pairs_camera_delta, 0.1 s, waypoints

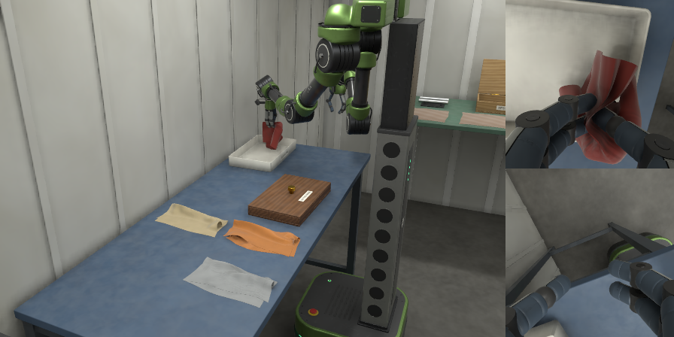R 440 -308 2464, 2 93 37, 75 23 -63, 36, tips 0 -27 146, 12 26 146, -12 26 147. L 96 -222 2378, 3 91 42, 41 -40 82, 0, tips 0 10 145, 12 -2 147, -12 -2 146. Base. Camera 1690, -1 -93 -38

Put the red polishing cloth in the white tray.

R: position x=+0 y=+0 z=+0 index index_x=+0 index_y=+0 index_z=+0 middle middle_x=+0 middle_y=+1 middle_z=+0 | L: position x=-6 y=+21 z=-5 rotation rx=+4.5 ry=+0.7 rz=-1.8 thumb thumb_x=+0 thumb_y=-22 thumb_z=-12 index index_x=+0 index_y=+18 index_z=-10 middle middle_x=+0 middle_y=+17 middle_z=-9 | base forward=+0 left=-1 turn_left=+0.0
